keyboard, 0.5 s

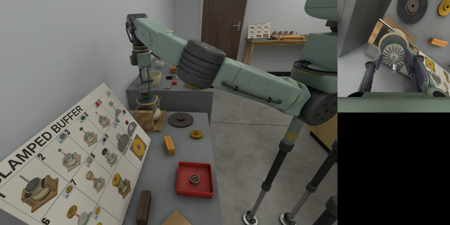R -117 276 690, 0 100 0, 45 0 -89, 56. Camera 470, -2 52 85, 100 4 0

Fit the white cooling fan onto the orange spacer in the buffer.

> f8 z15
